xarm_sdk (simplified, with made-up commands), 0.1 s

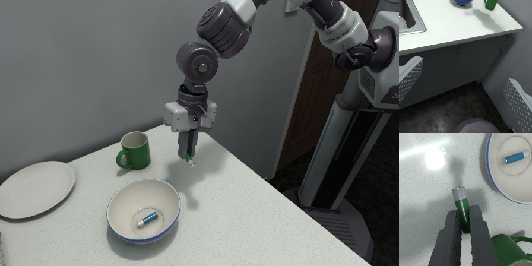R 424 -648 119, 19 -9 -98, 65 -73 19, 12. L 357 24 286, 13 -86 -49, -99 -16 1, 104. Camera 854 -561 536, -78 -10 -62, -13 99 1
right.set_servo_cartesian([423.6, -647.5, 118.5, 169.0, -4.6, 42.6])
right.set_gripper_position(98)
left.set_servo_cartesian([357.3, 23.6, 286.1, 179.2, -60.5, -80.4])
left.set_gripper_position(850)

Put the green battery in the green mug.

right.set_servo_cartesian([407.7, -681.3, 121.7, 169.5, -1.2, 52.1])
right.set_gripper_position(0)
left.set_servo_cartesian([357.1, 23.7, 286.1, 179.3, -60.6, -80.5])
